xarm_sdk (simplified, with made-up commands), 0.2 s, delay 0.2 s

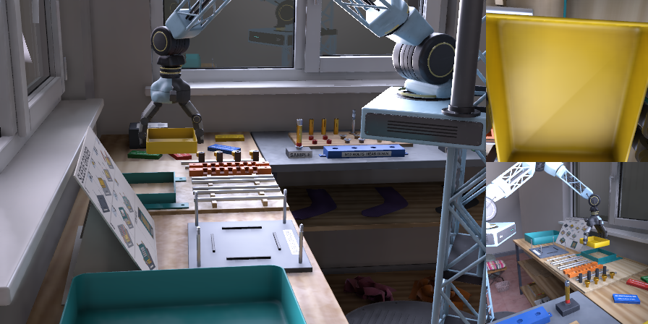R 735 207 169, 2 0 -100, 86 51 2, 138, tips 0 -83 176, 30 78 178, 0 78 178, -30 78 178. Base. Camera -197 1828 627, 38 -88 -28, -92 -40 0
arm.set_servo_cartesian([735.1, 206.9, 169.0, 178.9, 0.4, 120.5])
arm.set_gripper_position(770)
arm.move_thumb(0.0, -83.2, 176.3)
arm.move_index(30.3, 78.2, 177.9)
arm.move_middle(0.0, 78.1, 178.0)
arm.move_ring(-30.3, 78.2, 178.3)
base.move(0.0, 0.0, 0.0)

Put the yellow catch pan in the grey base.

arm.set_servo_cartesian([634.4, 288.8, 169.8, 179.5, 0.4, 119.7])
arm.set_gripper_position(688)
arm.move_thumb(0.0, -73.9, 178.7)
arm.move_index(30.3, 71.5, 179.2)
arm.move_middle(0.0, 71.9, 179.7)
arm.move_ring(-30.3, 73.5, 179.3)
